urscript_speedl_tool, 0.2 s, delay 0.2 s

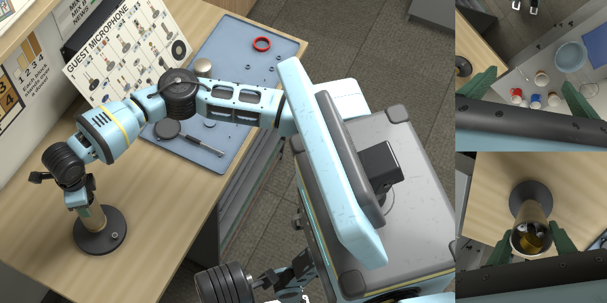R -354 1262 571, 0 100 1, -21 -1 98, 59. L -3 1010 222, 0 100 0, 24 0 -97, 110. Base. Camera 1464, 1 87 49, 100 -1 0

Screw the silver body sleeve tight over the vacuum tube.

speedl(in_tool([0.001, 0.000, 0.024, 0.00, 0.00, 0.00]), a=5) # right
rq_move(140) # right
speedl(in_tool([0.000, 0.000, 0.000, 0.00, 0.00, 0.00]), a=5) # left
rq_move(0) # left
set_base([0.000, 0.000, 0.00])
